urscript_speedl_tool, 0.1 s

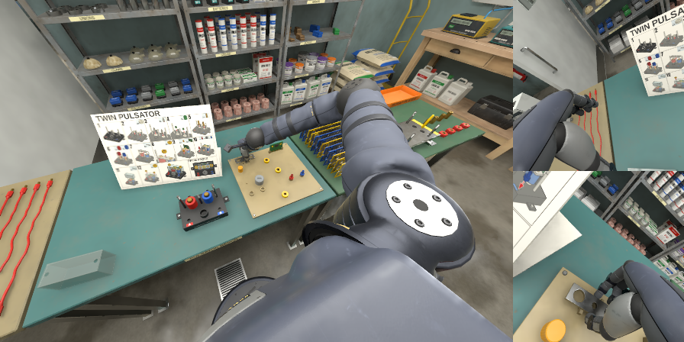R -55 586 555, 0 100 1, -39 -1 92, 13, tips 15 26 124, 15 65 126, 6 43 73, -10 40 65, -21 39 59. L -534 257 166, 0 100 0, 63 0 -78, 96, tips 15 12 123, 21 -106 124, 4 -106 125, -13 -107 122, -28 -104 102. Base. Head -39 51. Camera 605, 0 78 63, 100 0 0

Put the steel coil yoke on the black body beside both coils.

speedl(in_tool([0.003, -0.008, -0.099, 0.00, 0.00, 0.00]), a=5) # right
rq_move(255) # right
set_thumb([0.000, 0.000, 0.000]) # right
set_index([0.000, 0.000, 0.000]) # right
set_middle([0.000, 0.001, -0.011]) # right
set_ring([0.000, 0.000, -0.010]) # right
set_little([-0.001, 0.012, -0.005]) # right
speedl(in_tool([0.000, 0.000, 0.000, 0.00, 0.00, 0.00]), a=5) # left
rq_move(0) # left
set_thumb([0.000, 0.000, 0.000]) # left
set_index([0.000, 0.000, 0.000]) # left
set_middle([0.000, 0.000, 0.000]) # left
set_ring([0.000, 0.000, 0.000]) # left
set_little([0.000, 0.000, 0.000]) # left
set_base([0.000, 0.000, 0.00])
set_head([0.00, 0.00])
